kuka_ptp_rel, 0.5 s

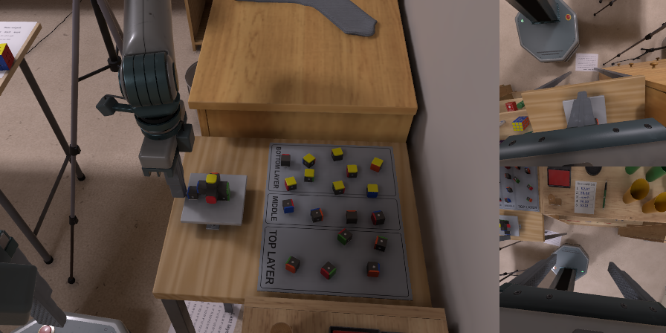R joints 100 36 -78 131 -72 98 -83, 422 -131 1196, 0 0 -100, 0 -100 0, 128. L joints 61 62 -87 134 -116 83 78, 398 294 907, 0 0 -100, -8 100 0, 0. Torso joints 814. Base. Camera 648 -196 1603, -14 62 -77, 98 17 -5

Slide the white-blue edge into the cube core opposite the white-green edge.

L: PTP_REL {A1 0.43, A2 -0.50, A3 0.38, A4 -1.68, A5 0.81, A6 -0.10, A7 -1.24}
L: GRIP(0.1)
